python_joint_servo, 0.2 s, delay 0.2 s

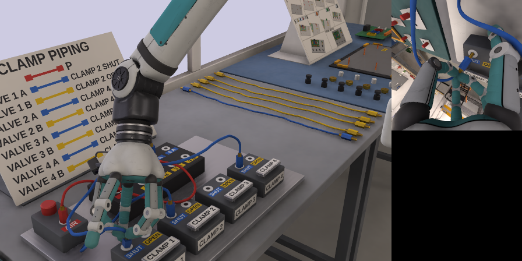R joints -38 55 88 53 50 143, 436 490 94, -35 50 -79, -82 -57 0, 1, tips 0 -8 133, 89 -28 145, 5 8 132, -6 6 133, -90 -29 145. Torso joints 802. Base. Camera -2 843 558, 57 -69 -45, -77 -64 -1
arm.servo_j([-0.664, 0.952, 1.534, 0.931, 0.867, 2.492])
arm.gripper.move(0.001)
arm.move_thumb(0.000, -0.008, 0.133)
arm.move_index(0.089, -0.028, 0.145)
arm.move_middle(0.005, 0.008, 0.132)
arm.move_ring(-0.006, 0.006, 0.133)
arm.move_little(-0.090, -0.029, 0.145)
torso.move(0.802)
base.move(0.000, 0.000, 0.000)

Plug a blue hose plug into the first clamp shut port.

arm.servo_j([-0.652, 0.970, 1.514, 0.924, 0.876, 2.488])
arm.gripper.move(0.000)
arm.move_thumb(0.000, -0.002, 0.128)
arm.move_index(0.089, -0.029, 0.144)
arm.move_middle(0.002, 0.003, 0.129)
arm.move_ring(-0.001, 0.002, 0.129)
